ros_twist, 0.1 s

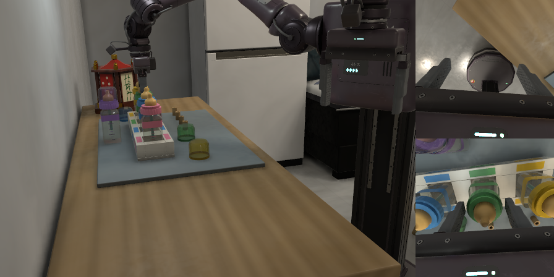R 344 -628 143, 0 0 -100, -62 -79 0, 66. L 501 103 230, 0 0 -100, 0 -100 0, 110. Base. Camera 1180 332 384, -73 -61 -30, -63 77 -3

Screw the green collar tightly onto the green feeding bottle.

right_twist: {linear: {x: 0.000, y: 0.000, z: 0.000}, angular: {x: 0.00, y: 0.00, z: 0.00}}
right_gripper: {position: 0.051}
left_twist: {linear: {x: 0.000, y: 0.000, z: 0.000}, angular: {x: 0.00, y: 0.00, z: 0.00}}
left_gripper: {position: 0.110}
cmd_vel: {linear: {x: 0.000, y: 0.000}, angular: {z: 0.00}}
